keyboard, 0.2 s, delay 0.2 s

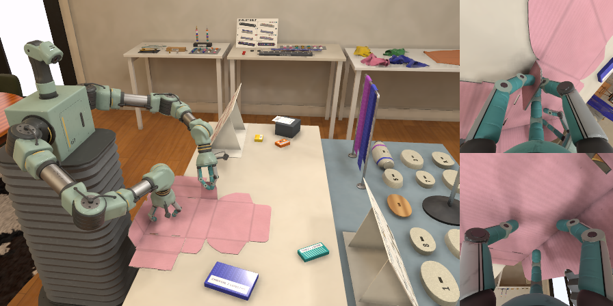R -287 917 1176, -13 93 34, -97 -19 16, 71, tips 0 -42 146, 38 24 147, -38 22 147. L -102 885 1302, 14 88 -45, 77 -38 -51, 0, tips 0 5 146, 10 -5 146, -6 -4 146. Base. Camera 942, -1 48 87, 100 2 0

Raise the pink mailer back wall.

R> z14 thumb 0 -1 0 index 0 -2 0 L> a7 r4 s9 i4 q3 B 0 0 0.1
